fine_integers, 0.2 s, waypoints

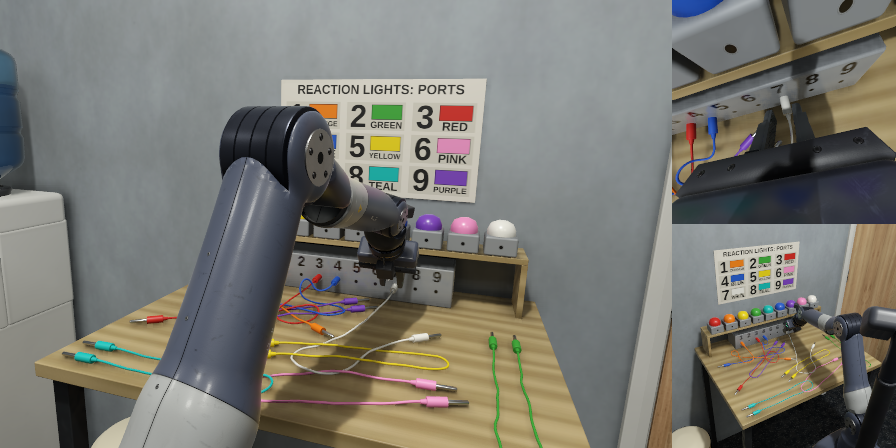R 711 -85 880, 66 0 -75, 0 -100 -1, 26. Base. Camera -175 -219 1175, 94 28 -20, 29 -96 3
71052,-8493,88002,-29302,67,-11148,2564,0,0,0

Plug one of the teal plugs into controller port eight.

67693,-6215,89531,-29058,-985,-11026,2564,0,0,0
